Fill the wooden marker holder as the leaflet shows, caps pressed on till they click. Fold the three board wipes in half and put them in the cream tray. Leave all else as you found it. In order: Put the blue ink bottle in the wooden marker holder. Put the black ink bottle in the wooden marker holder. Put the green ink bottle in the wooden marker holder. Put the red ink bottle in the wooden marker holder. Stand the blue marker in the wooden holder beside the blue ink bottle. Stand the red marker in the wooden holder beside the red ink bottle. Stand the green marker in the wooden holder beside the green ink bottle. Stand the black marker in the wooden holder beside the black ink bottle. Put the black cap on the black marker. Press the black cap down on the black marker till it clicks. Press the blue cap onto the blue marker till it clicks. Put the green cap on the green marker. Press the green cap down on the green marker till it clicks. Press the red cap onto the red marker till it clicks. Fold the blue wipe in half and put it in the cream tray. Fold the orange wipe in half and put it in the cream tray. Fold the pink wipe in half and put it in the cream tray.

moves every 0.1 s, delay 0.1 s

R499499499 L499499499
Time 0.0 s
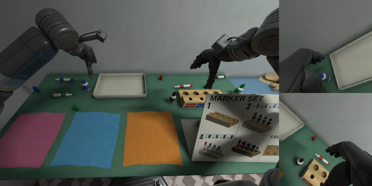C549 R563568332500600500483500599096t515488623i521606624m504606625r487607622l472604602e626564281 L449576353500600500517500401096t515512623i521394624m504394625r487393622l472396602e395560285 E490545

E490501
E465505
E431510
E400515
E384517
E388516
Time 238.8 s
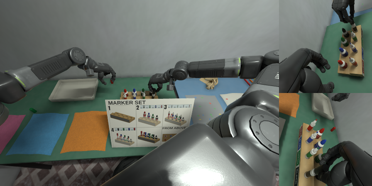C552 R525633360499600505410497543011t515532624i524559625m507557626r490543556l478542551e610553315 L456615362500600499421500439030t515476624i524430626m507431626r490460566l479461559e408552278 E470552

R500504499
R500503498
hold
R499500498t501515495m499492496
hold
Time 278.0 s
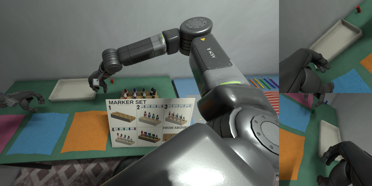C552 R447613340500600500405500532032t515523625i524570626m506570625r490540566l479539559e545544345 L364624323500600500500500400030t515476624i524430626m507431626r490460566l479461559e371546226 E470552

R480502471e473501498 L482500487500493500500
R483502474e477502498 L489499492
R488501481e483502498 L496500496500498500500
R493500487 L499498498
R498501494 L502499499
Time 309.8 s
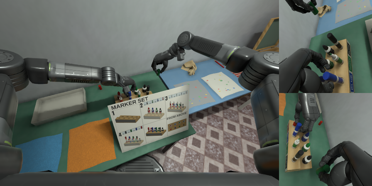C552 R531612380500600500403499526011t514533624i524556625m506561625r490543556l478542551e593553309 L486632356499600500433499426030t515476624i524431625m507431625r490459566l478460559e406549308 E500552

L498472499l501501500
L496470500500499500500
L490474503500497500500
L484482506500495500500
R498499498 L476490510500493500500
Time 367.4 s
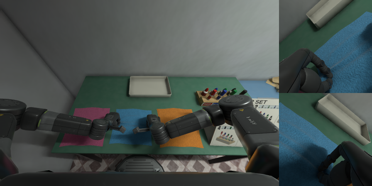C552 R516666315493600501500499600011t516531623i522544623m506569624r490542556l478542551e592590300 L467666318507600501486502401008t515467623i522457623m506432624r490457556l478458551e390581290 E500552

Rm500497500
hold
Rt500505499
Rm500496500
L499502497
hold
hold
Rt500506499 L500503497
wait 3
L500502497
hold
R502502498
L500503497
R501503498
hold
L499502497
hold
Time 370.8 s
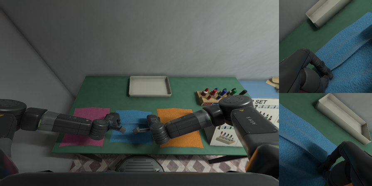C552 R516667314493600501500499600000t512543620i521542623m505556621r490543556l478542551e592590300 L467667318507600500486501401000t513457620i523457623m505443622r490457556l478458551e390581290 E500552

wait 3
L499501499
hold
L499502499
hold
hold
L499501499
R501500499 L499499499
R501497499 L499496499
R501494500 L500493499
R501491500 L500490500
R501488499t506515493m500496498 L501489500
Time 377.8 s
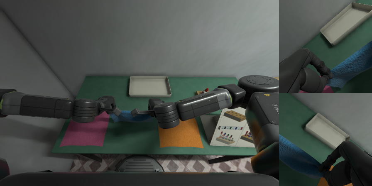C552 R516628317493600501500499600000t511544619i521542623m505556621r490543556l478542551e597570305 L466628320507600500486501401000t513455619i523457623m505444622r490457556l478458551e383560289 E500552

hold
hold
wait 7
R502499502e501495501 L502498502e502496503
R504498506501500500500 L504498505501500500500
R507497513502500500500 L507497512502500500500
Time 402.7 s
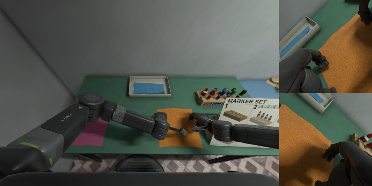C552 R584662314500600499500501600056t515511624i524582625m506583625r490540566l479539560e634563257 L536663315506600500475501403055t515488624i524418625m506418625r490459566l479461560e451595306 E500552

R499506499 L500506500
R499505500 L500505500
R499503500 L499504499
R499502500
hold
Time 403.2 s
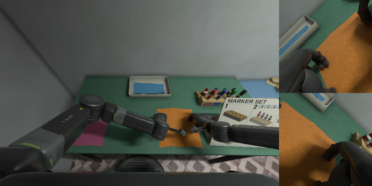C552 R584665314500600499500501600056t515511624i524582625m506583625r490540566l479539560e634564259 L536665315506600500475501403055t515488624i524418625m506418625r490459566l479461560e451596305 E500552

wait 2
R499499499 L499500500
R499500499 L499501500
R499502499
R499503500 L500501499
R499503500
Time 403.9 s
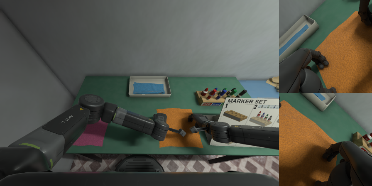C552 R584666314500600499500501600056t515511624i524582625m506582625r490540566l479539560e634565259 L536666315506600500475501403055t515488624i524418625m506418625r490459566l479461560e451596305 E500552

R499502500 L500501499
R499503499500500500500 L499501500
hold
Rm500501501 L499502500
Ri500501501
Lm500499500
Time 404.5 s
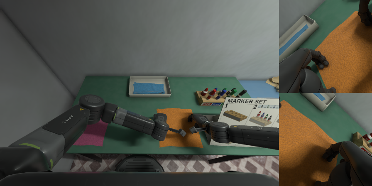C552 R584666315500600500500500600056t515511624i523582625m506582625r490540566l479539560e634565260 L536666316507600500475501403055t515488624i524418625m506418625r490459566l479461560e451596306 E500552

hold
R500503499t501501501 Lt501501501
Rt501503501i501498500m500498501 Lt500497501i500503500m500502500
Rt500505500i500495500m500495500 Lt500495500i500505500m500505500
hold
R500502499i500495500m500495500 L499501500i500505500m500505500
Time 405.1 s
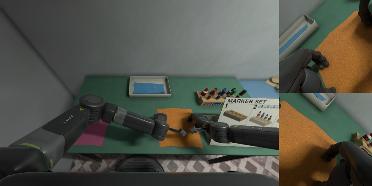C552 R584666315500600500500500600054t515511625i524580626m506581626r490540566l479539560e634565260 L536666315507600499475501403051t514487625i524422625m506420625r490459566l479461560e451596306 E500552

Rt500505500i500495500m500495500 Lt501495500i500505500m500505500
Rt500505500i500494500m500495500 Li500505500
R499503498t500504500i500494500m500494500 L499502500t500495500i500505500m500505500
Rt500505500i500493500 Li500505500m500505500
Rm500494500 Lt501499500i500505500m500505500
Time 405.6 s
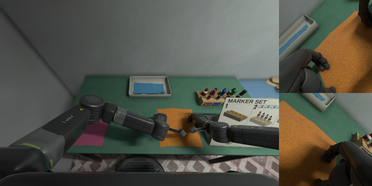C552 R584666315500600501500499600046t515516625i524577626m506576626r490540566l479539560e634565259 L536666315507600500475501403045t514486624i524429625m506424625r490459566l479461560e451596305 E500552

Rt500505500i500497499m500494500 L499501500i500505500m500505500
R499503497t500505500m500494500 Li500505500m500506500
Rt500506500m500494500 Li500505500
Rm500498500 L499502499i500505500m500506500
Rt500507499 Li500505500m500501499
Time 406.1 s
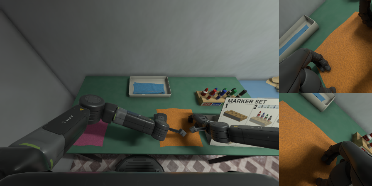C552 R584666315500600500500500600039t515519625i524574625m506571626r490540566l479539560e634565259 L536666316507600500475502403040t515487624i524436625m506427626r490459566l479461560e451596305 E500552

R500502497t500507499m500499499 Li500505500
Li500505500
Rt500505500 Lt500499500i500506500
Rt500504500m500499500 Li500506500
R499503499 Li500506500
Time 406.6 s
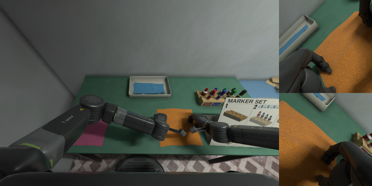C552 R584666315500600500500500600033t515525624i524574625m506572625r490540566l479539560e634565259 L536666315507600500475501403035t515486624i524444626m506427625r490459566l479461560e451596305 E500552

Rt501505500 Li500506499
R500502499t501501500 Li500506499
Rt501510498i499495500m500495499r500500498l500500499 Lt501492500i499503499m500502500
Rt502520494i499490498m500490497r500500497l501500497 Lt501482497i498506497m500507498r500500498l500500498
Rt503527491i499487497m500486495 Lt502472494i496510495m500513496r500500497l501500497
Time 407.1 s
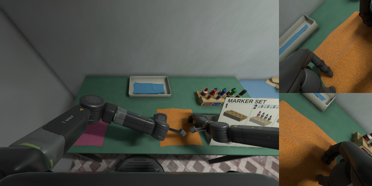C552 R584666315500600500500500600030t514526625i523572625m506571625r490540566l479539559e634565259 L536666315507600500475501403029t515484624i523453625m506428625r490459566l479461560e451596305 E500552

Rt503523492i499489497m500489496r500500497 Lt503471493i497509496m500514496
Ri499492498m500493498r500500497l501500497 Lt502480494i498505497m500511497r500500497l501499497
R499501500i499495499m500495499 L499500500t502484495r500500497
Ri499495499m499494499r500500497 L498501500t503484495m499504500l500500498
R499502499t501507497i500494499r500500497l500500498 Lt503484495i496506497m499504500r500500497l500500498
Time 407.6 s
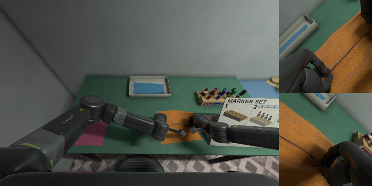C552 R584667315500600500500500600000t517548619i522561623m506561623r490540561l480539555e634565259 L536667315507600500475501403000t515464621i523458623m506444621r490459561l479460555e451597305 E500552

Rt501509497i500493499m499493498l500500498 L499501500m500504500l500500498
Rm500493498r500501497l500500498 Lt503484494m500505499r500500497l500499498
Rl500501498 L499502500i497510495m500505499l500499498
R499502499t501511496i499492498m500492497 Lr499499498l500499498
Rr499501499
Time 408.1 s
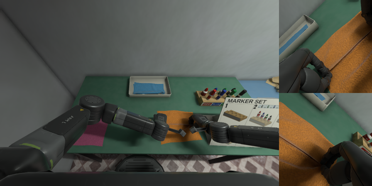C552 R584667315500600500500500600000t517548619i523561624m506559623r491541558l479539552e634565260 L536667316507600500475502403000t514461621i522455624m506445622r491460558l479459553e451597305 E500552

Rl500501499 Lt503485494i496507496m500505498l500499499
Rt501512495i499491497m500491497r499501499 Lr500499499
Rr500501499 L499501499
R499502499r500502499l500501500 Lr500499499
Ri499490497m500491496 L499502499m500506498r500499499
Rt500513494 Li495508496
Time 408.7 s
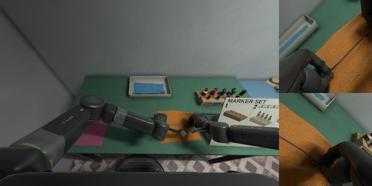C552 R584666315500600500500500600000t518548620i524561624m506558624r490543556l478542551e634565259 L536666316507600500475502403000t515459621i525456623m506445622r490458556l478458551e451597305 E500552

hold
Ri498490497
Rm499490496 L499502499i496511495
hold
R500502498
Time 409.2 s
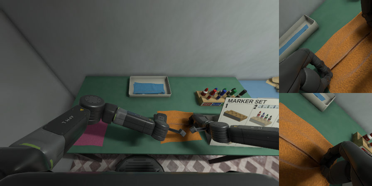C552 R584666315500600500500500600000t518548620i523560625m505557624r490543556l478542551e634565259 L536666316507600500475502403000t515459621i524456624m506446622r490457556l478458551e451597305 E500552

L499501499i495509496
R500502499t500514494 Li495508496
hold
Ri498489497
Ri498489496
hold
Rt501515493m500491496
R500502499
R500501499 L500500499
R500499499 L500498499
R500496499 L499495499
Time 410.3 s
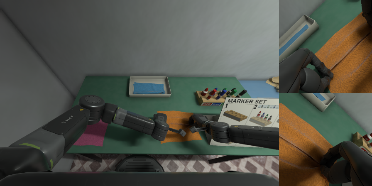C552 R584666315500600500500500600000t517548621i523561625m505556624r490543556l478542551e634565259 L536666316506600500475502403000t514459621i524457623m506446622r490457556l478458551e451597305 E500552

R499493499i499488496 L499493499
R499490499 L499490499
R499488500 L499489499t503486495
R499488500 L499488500
R499488500t500514493m501494497 L499489500
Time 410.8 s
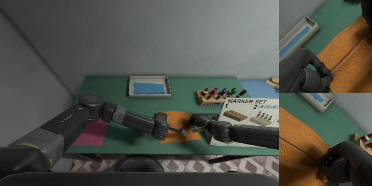C552 R584662314500600500500500600000t518549621i524560625m505553623r490543556l478542551e635563257 L536662315507600500475501403000t514459621i524457623m506446622r490457556l478458551e450595306 E500552

R499489500 L499489500t503485494
R499489500 L499489500
R499490499i497487496 L499490500m499506498
R499492499 L499492499
R499494500t499515493 L499494499m499506497
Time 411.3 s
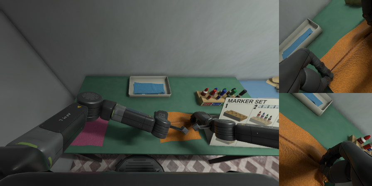C552 R584658314500600500500500600000t519549621i524560625m506553623r490543556l478542551e635561255 L536658315507600500475501403000t514459621i524457623m506446623r490457556l478458551e450594307 E500552

hold
R499498500m499493497
Ri498487495 Lm500506497
Rt499515492
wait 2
R499497499 L500497499e503497502
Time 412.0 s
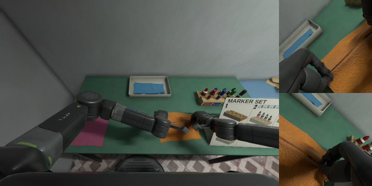C552 R584657314500600500500500600000t519550621i524559626m506551623r490543556l478542551e636561254 L536657315506600500475501403000t514459621i524457623m506447623r490457556l478458551e450593307 E500552

R499494500m500494497 L500495499e503496502
R499490500 L499490500e502494503
R499487500 L499487500e500494503
R499484499 L499483500e500493504
R499481500t499515493 L499481499e501493504
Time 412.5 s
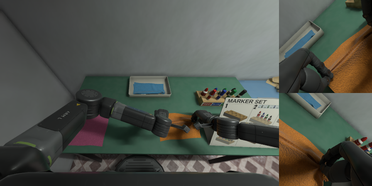C552 R584652314500600500500500600000t519550621i524559626m506551623r490543556l478542551e636559251 L536652315507600500475501403000t514459621i524457623m506447623r490457556l478458551e450591309 E500552

R499480500 L499480500e500491505
R499479500i497487495 L499480500e500491505
R498480501 L498481501e500491504
R497480502t499515492i497486495m499493496 L497480502e499491504
R497481503 L496481503e499491504
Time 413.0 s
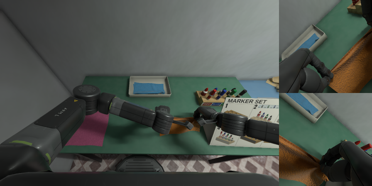C552 R584643315500600500500500600000t519551621i524560626m506551623r490543556l478542551e637556247 L536643316507600500475501403000t514459621i524457623m506447623r490457556l478458551e449586311 E500552

R496481504 L496481504e498490505
R495481504 L496481504
R495481505t501511494 L495481505
R495482505m500498499 L495482505
R496488504 L496488504
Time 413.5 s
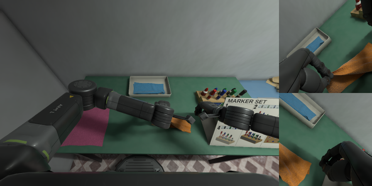C552 R582635317500600500500500600000t517554619i524557625m505547621r490543556l478542551e637555245 L534635318507600500475501403000t514459621i524457623m506447623r490457556l478458551e447582313 E500552

L498494501
hold
hold
Rt500502499i499494498m501502502r500501498l500501498
Rt499494502i500498500m501506504
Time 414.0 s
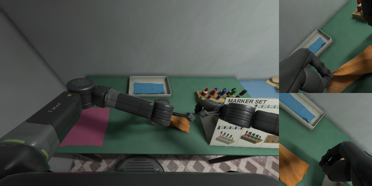C552 R582633318500600500500500600000t517554620i524557625m505547621r490543556l478542551e637555246 L534633318506600500475501403000t514459621i524457623m506447623r490457556l478458551e447581313 E500552

Rt498490503i500500501m501507504r500500499l500500499
Rr500499502l501499502
Ri499499500r500498504l501498504
Rr500498504
Rr500499503l501499503
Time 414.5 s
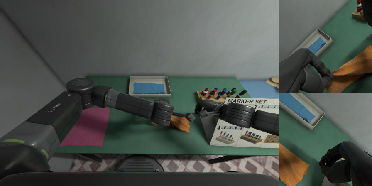C552 R582633318500600500500500600000t517550620i524558626m506549622r490542558l478541553e637555246 L534633318506600500475501403000t514459621i524457623m506447623r490457556l478458551e447581313 E500552

Rt498494501i500499499m500505502
Rr500500501
Rr500500501l500500501
Rm500504502
Rt499498501
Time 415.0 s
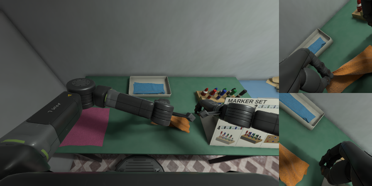C552 R582633318500600500500500600000t516546621i525557625m506553624r490542560l479540555e637555246 L534633318506600500475501403000t514459621i524457623m506447623r490457556l478458551e447581313 E500552

Rt499497501i500504501m500500499
Rt498480505i500519504m499491488r500499501
Rt498464505i496534502m499487471r500500502l500500501
Rt500452502i494535499m501489460r500499504l500500502
Rt501461498i494530496m501499463r500499505l500500503
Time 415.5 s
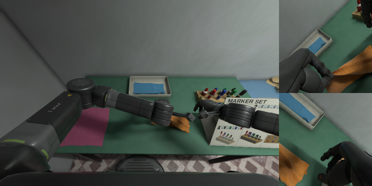C552 R582633318500600500500500600036t514513627i522587628m505541597r490541562l478540556e637555246 L534633318506600500475501403000t514459621i524457623m506447623r490457556l478458551e447581313 E500552

Ri495518496r500499503l500500502
Rt500488497i496509497r500500502l500500502
hold
hold
Rt500499500l501499501
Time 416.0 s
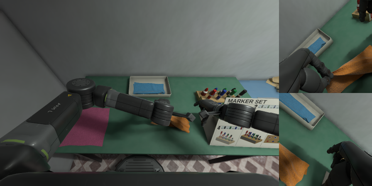C552 R582633318500600500500500600072t515487623i516605624m506544575r490540566l479540559e637555246 L534633318506600500475501403000t514459621i524457623m506447623r490457556l478458551e447581313 E500552

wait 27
R499500499t500504501i499493501
R499502499t500510502i499487502
R498506498t500514501i500484501
R498509498t500513501i500487501
R498513498t500508500i500489500
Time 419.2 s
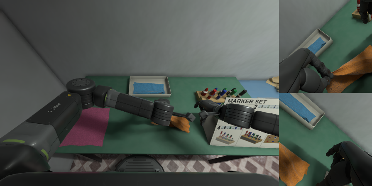C552 R581635317500600500500500600055t515497624i515591625m506544575r490540566l479539559e637555247 L534633318506600500475501403000t514459621i524457623m506447623r490457556l478458551e447581313 E500552

R498514497i500488500
R497515497t500501498i500490500
R497514497t500507499i500489500
R497515497500501500500t500511500i500494500
R496515496t500511500i500495500
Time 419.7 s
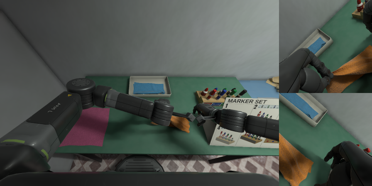C552 R581642316500600500500500600036t515507624i515575626m506544575r490540566l479539559e637557250 L534633318506600500475501403000t514459621i524457623m506447623r490457556l478458551e447581313 E500552

R495515496t500511500
R496514496t500499500i500497500
R496514496t501505499i501491498m500500498r500500499l500500499
R495514496t500501500i500499500m500500499r499500500l500500501
R494513496t500505500
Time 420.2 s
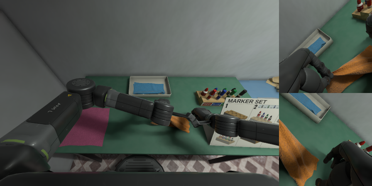C552 R579650314500600499501501600023t515517624i516567625m506544574r490540566l479539559e636560254 L534633318506600500475501403000t514459621i524457623m506447623r490457556l478458551e447581313 E500552

R494513496t500502500i500502500m500500501l500500501
R495512496t500503500i500502500
R495511496r501500500
R496507497i499502500
R497504498
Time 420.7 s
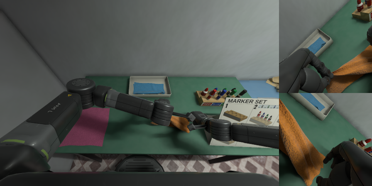C552 R577656313500600499501501600020t515522624i516571625m506544574r490540566l479539560e634564257 L534633318506600500475501403000t514459621i524457623m506447623r490457556l478458551e447581313 E500552

R498501499
hold
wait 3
R499500500500501500500t500502500i500498500
R499501501500502500500t500510498i501491498m500500498r500500498l500500498
R498503502500505500500t500502500i500498500m501500500r499500500l500499500
